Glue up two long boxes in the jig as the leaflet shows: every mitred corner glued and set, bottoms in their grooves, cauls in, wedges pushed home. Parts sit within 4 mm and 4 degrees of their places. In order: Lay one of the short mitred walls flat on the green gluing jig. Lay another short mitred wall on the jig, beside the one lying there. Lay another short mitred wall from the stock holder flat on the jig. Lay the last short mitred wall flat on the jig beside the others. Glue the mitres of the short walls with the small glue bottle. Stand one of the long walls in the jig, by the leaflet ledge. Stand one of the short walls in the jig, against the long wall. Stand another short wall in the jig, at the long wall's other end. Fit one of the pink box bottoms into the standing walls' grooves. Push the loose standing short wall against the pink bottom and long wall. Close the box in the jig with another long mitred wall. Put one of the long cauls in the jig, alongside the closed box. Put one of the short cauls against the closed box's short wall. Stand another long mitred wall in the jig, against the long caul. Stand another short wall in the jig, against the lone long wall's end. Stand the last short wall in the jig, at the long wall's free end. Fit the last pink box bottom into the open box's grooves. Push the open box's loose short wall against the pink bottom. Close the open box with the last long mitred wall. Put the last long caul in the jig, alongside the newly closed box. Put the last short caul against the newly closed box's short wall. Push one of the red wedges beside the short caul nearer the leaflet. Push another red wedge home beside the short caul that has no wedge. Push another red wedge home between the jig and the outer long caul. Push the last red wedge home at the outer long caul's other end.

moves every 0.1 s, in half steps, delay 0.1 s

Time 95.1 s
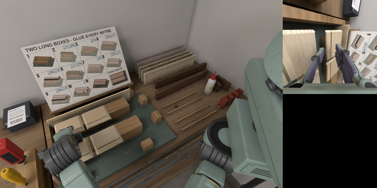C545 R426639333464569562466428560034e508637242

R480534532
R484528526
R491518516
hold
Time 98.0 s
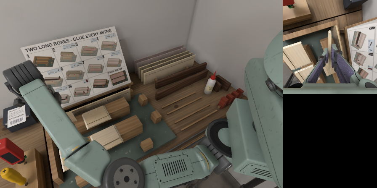C545 R413621345489597520493480598006e484599285

R473486487477582507500
R473486485478584504500
R473486485479584502500
R473488485480582499500
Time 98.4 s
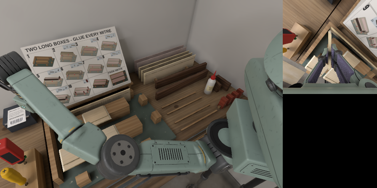C545 R407618343494599509549495587006e482596299

R473498487481580497500
R480540493487558499500
R487584494491536499500
R493610492496516500500
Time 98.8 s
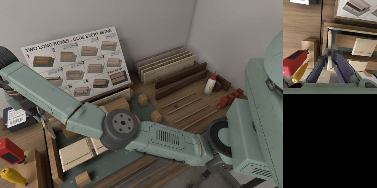C545 R403622341498600500584502554006e480598307

R497602497499506498500
R501568502
R501530502
hold
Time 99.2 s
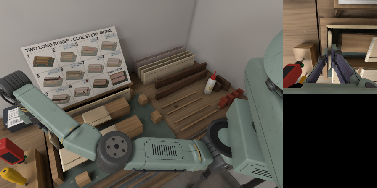C545 R402640340499600499587502550006e478606299

R500502500
hold
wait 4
R494512502501502502500
R488522503
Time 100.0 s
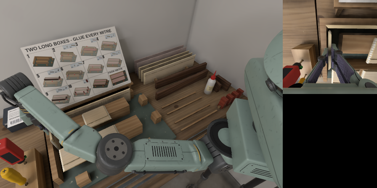C545 R402640340499600499587502550006e478606299

R490522502
R494510502
hold
R498502501503500501500
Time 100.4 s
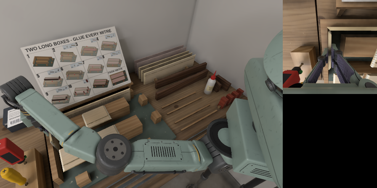C545 R400644341498600499587502549006e478607300

hold
hold
R500502500500500500510
R500502500500500500506
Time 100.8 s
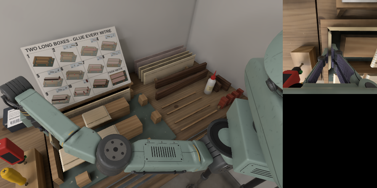C545 R400644341498600500587502549006e478608300

hold
hold
hold
hold
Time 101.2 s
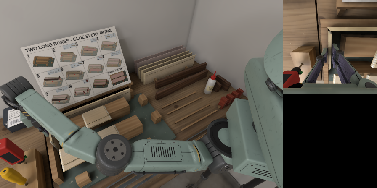C545 R400644341498600500587502549013e478608299

R500500500500500500487
hold
hold
hold
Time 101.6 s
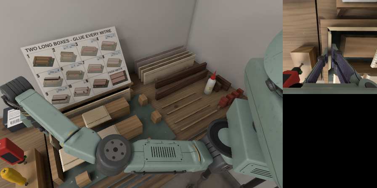C545 R400644341498600500587502549007e478608299

hold
hold
hold
hold
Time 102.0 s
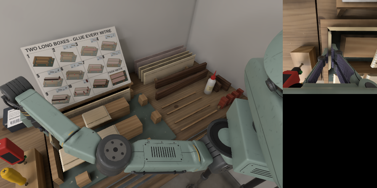C545 R400644341498600500587502549006e478608299

R495500504
R491500506
R492500507
R494500507
R496500506
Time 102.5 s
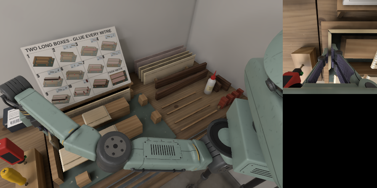C545 R399644342498600500587502549006e477608303

R497500503
hold
hold
hold
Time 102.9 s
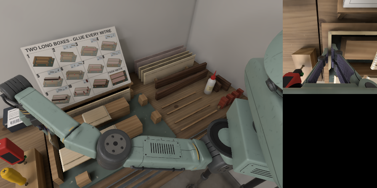C545 R399644342498600500587502549006e477608304

R500500500
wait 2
R500500500501500502510
R500500500501500502508
R500500500500500500500
hold
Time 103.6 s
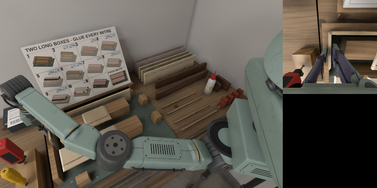C545 R399644342498600500587502549015e477608303

hold
hold
R501458497
R504418500501504502519
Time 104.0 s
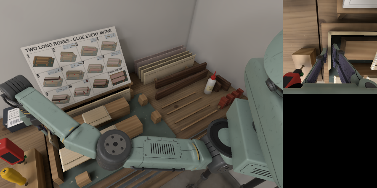C545 R398642342498600500587502550015e478606304

R521406505507518506500
R541430505514534509500
R555470502519546514500e518508377
R561502506519552516500e522534371
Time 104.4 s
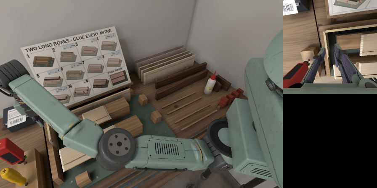C545 R407627343491599511596506527034e481601294

R570518509519558520500e526548371
R575520509520560524500
R579520509520562529500
R581520509520564533500
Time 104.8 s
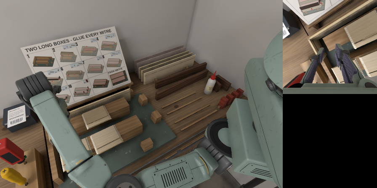C545 R420631345482595527597521492034e487611269

R581520509517562536500
R581520509516560539500
R582522511513560542500
R582522511511558545500
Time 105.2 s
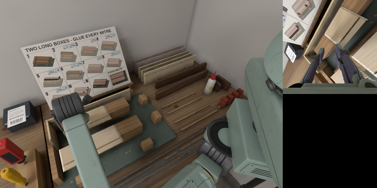C545 R436634347471584546576549457034e496627252

R579520509510554548500
R576518508508550548500
R557514508506536536500
R532508505503520518500e519544493
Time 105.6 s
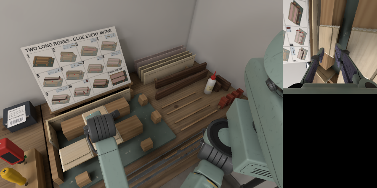C545 R451638348464571561539571441034e507644243

R512504502500508506500
hold
hold
hold
hold
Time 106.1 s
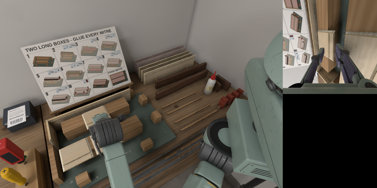C545 R453639349464570562535572440034e507646243

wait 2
R493516514
R486530525
R483534528
R485526523
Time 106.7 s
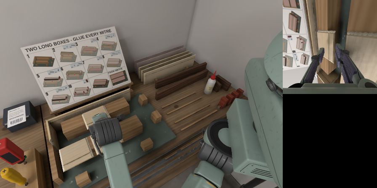C545 R450643352464570562535572440034e505648245

R491516516
R497508508
hold
hold
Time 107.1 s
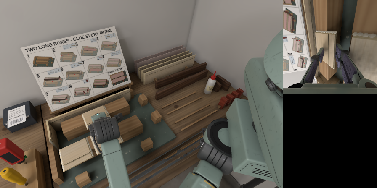C545 R449645355464570562535572440034e504649247

R500500500500500500466
hold
hold
hold
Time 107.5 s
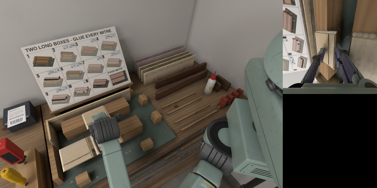C545 R449645355464570562535572440024e504649247

hold
hold
hold
hold
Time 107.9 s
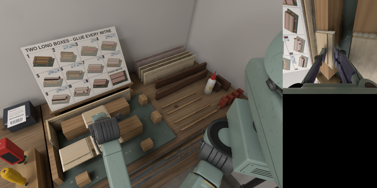C545 R449644355463568563534573441020e505650246

hold
hold
R499500503491500495500
R496488506489500494500
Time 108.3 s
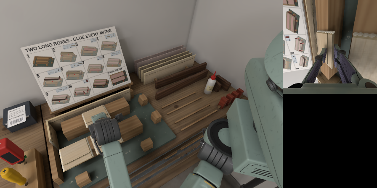C545 R449644355463568564534574441020e505650246

R492470512483500490500
R488456518478500487500
R482442531475500486500
R476434542469500482500
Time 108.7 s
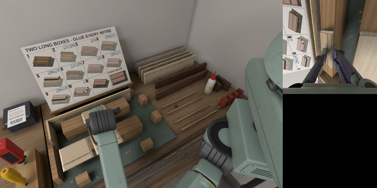C545 R447635358468577555538564433011e496634252

R480436536453500474500
R495446526443494465500
R535450534459468462500
R572458547482438466500
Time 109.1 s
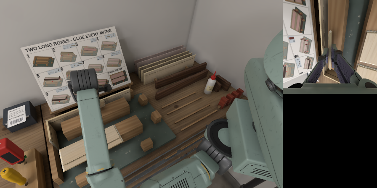C545 R445624364484594530550534420006e486606274

R590466554493420473500
R594468557496416474500
R591468556494418474500
R593470556493416477500e514434561
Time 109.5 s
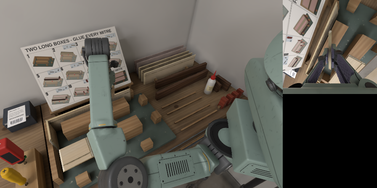C545 R463617375490598517590516459006e488591285

R593476556492416480500e504456569
R594484557491414482500e492482576
R590506554489416483500e487496576
R583532551489422487500e488504567
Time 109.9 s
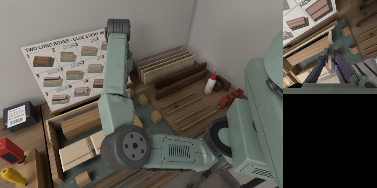C545 R482613386497600507599502517006e488585300

R560568537492444490500e485516538
R532598520496470495500e482530509
R511610506499488498500e479540491
R503602501
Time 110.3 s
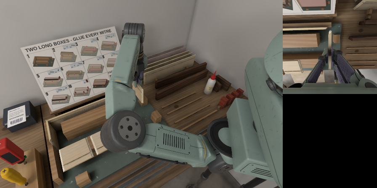C545 R493628393501600500587499549006e484590305

R500566500
R499532498
R499508498
hold
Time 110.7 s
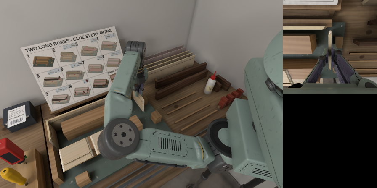C545 R493640393501600501587499549006e482594304

hold
hold
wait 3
R498500501501498497500
R497504503
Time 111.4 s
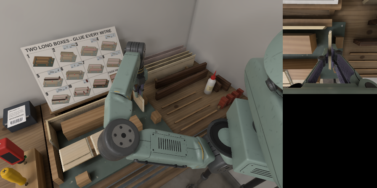C545 R493640393502600501587498550006e482594303

R497514510
R500520515
R500518511
R500510504
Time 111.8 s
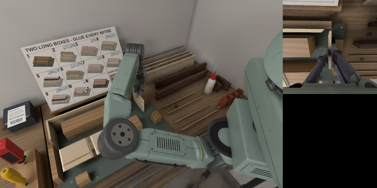C545 R493644395502600501587498550006e482595305

R500504500
hold
hold
R500504500500500500511
hold
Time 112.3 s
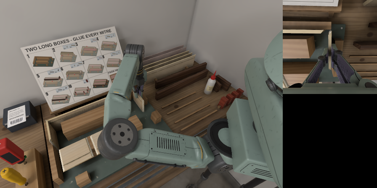C545 R493644395502600501587498550006e481595305

hold
hold
hold
hold
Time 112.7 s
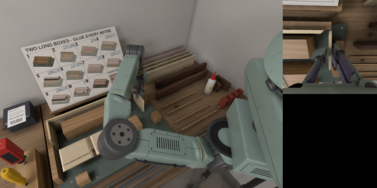C545 R493644395502600501587498550018e481596305

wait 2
R501456502
R503416507500504500500
R514404529502514499500
R523426553504526499500
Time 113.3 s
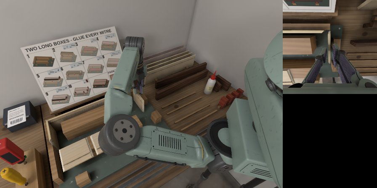C545 R494631397502600502589497546018e484590308

R533464577506538498500
R540494594510548498500
R545510603510552498500
R546512604510552498500
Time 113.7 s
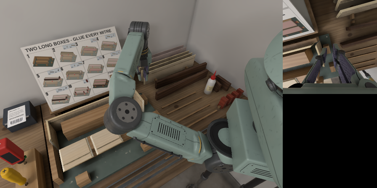C545 R503627418506600507599494512018e484592326

R546512604511550500500
R545512603513550501500
R543514603513552501500
R544514605514552503500
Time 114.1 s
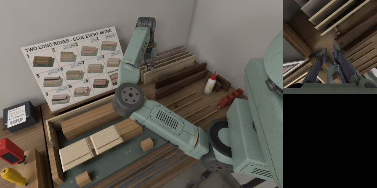C545 R511629436508599511598494480018e488596345

R544512605514552503500
R545512603516550502500
R544512605517550504500
R544512605517550504500
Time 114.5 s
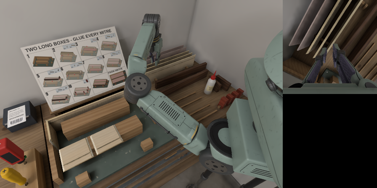C545 R520632457512598516585499447018e496600363

R546512604516550507500
R543512603516550507500
R542512600516548509500
R538512590516542507500
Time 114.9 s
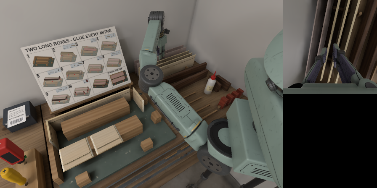C545 R529634478515597521560508421018e512604380

R526508561513528506500
R513504532508514503500
hold
hold
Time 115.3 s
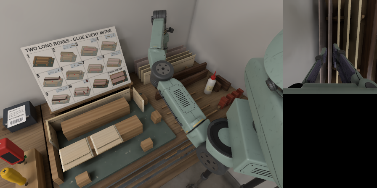C545 R532635486516596524549513414018e520605386

R498500501
hold
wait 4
R504518505
R506536510
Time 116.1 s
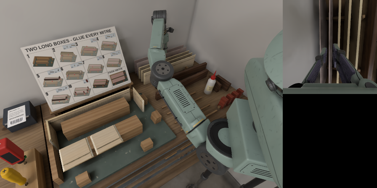C545 R532635487516596525549514414018e519605386

R507544512
R506536510
R504522505
R501510502
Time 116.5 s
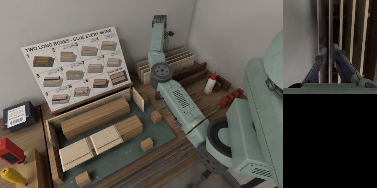C545 R534643489516596524549514414018e519609387

hold
hold
R500500500500500500482
hold
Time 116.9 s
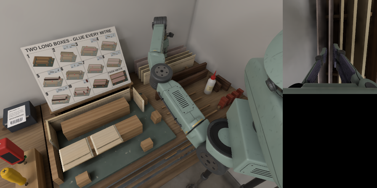C545 R534643489516596524549514414017e519609387

hold
hold
hold
hold
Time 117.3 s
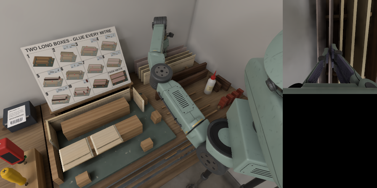C545 R534643489516596524550513414005e519609387

hold
hold
hold
hold
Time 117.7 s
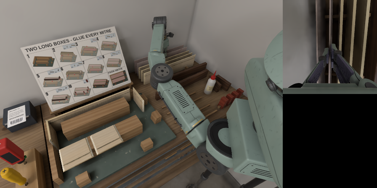C545 R534644488517596523550512414004e519609387

R500464500
R503428497
R502396495
R500390494
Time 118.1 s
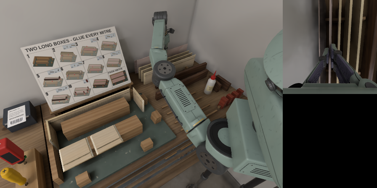C545 R534632488516596524549514414003e523603388

R498386484
R498388473
R495394461
R493398451
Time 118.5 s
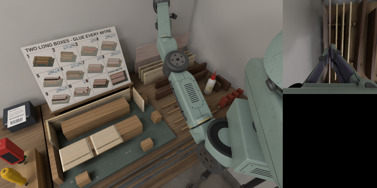C545 R533607481516596525549514414003e535591388

R489406435
R485418424
R481434413
R479446405499502498500
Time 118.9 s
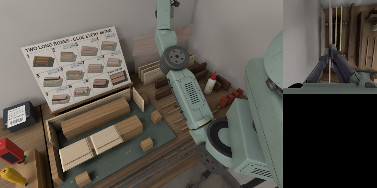C545 R531592468515596525549515414003e524583377

R476462397
R471474393
R465488389
R463496390497502499500
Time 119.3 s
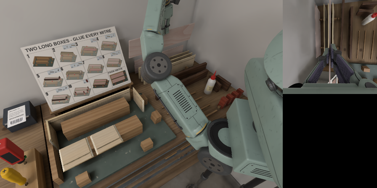C545 R525586447515595526549515414003e506580359

R460506393497504499500e429520412
R456512395
R452518396
R450520397499502498500
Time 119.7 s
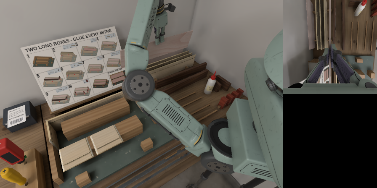C545 R516587425515596525547515413003e492585340

R447520398
R444520402497504499500
R440522403498504501500
R436524405498504501500e478524401
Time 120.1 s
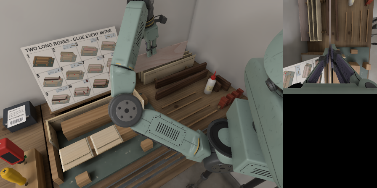C545 R505592405516596525546515412003e484591322

R433524406500504500500e487518396
R432524409500504500500e499508395
R429526412500504500500e502514402
R426526416498504501500e511508408
